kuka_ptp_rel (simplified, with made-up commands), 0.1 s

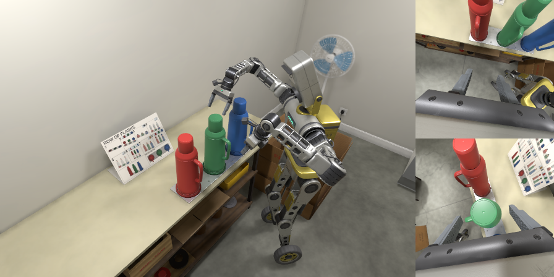R joints 123 49 -99 103 -75 71 19, 492 -147 1237, 42 31 -85, 60 -80 0, 104. L joints 140 64 -105 104 -58 88 -6, 406 244 1279, 26 -33 -91, -77 -64 1, 55. Torso joints 483. Base. Camera 689 1135 2106, -9 -76 -64, -99 11 0

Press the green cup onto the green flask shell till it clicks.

R: PTP_REL {A1 1.40, A2 2.60, A3 0.71, A4 0.33, A5 2.38, A6 3.81, A7 -4.01}
L: PTP_REL {A1 -0.13, A2 0.07, A3 -0.06, A4 -0.07, A5 -0.06, A6 -0.06, A7 -0.17}
